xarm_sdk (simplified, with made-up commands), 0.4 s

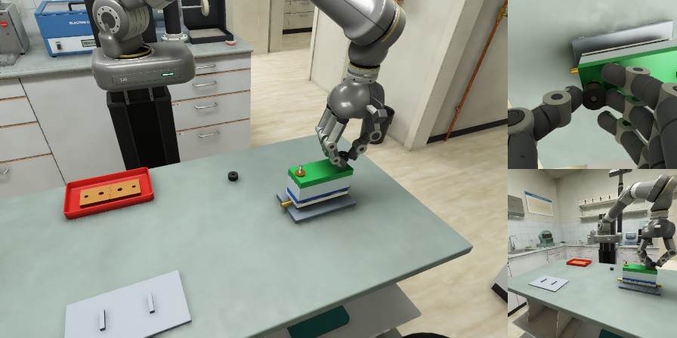R 627 415 139, 0 0 -100, -21 -98 0, 22, tips 0 -22 176, 30 18 177, 0 23 178, -30 18 178. Base. Camera 1121 -7 545, -74 30 -60, 36 93 2
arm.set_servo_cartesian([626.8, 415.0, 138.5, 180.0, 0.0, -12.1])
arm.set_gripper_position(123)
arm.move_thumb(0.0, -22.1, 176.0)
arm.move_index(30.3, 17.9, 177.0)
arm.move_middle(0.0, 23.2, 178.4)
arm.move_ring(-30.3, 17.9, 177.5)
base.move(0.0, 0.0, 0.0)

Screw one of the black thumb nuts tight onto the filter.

arm.set_servo_cartesian([627.3, 413.9, 137.7, 180.0, 0.0, -49.1])
arm.set_gripper_position(106)
arm.move_thumb(0.0, -20.7, 175.5)
arm.move_index(30.3, 18.1, 177.3)
arm.move_middle(0.0, 22.2, 177.9)
arm.move_ring(-30.3, 18.9, 177.5)
base.move(-0.1, 0.0, 0.0)
